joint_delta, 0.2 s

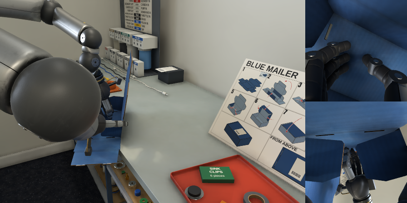R joints 64 51 -115 118 7 -11 -34, 437 -5 850, 34 79 -51, -92 40 0, 126, tips 0 -101 125, 23 88 138, 0 97 132, -23 101 130. L joints 80 28 -103 102 -72 -25 -109, 518 118 826, 23 3 -97, -1 -100 -3, 20, tips 0 20 145, 23 -18 146, 0 -18 147, -23 -19 147. Torso joints 757. Base. Camera 253 -783 1265, 43 82 -39, 89 -46 0

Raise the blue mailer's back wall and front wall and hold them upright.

R496495501505500491499500t500501500i500499500m500499500r500498501 L487508495501528484489499t500500500i500500500m500500500r500502502 T499 B500500500
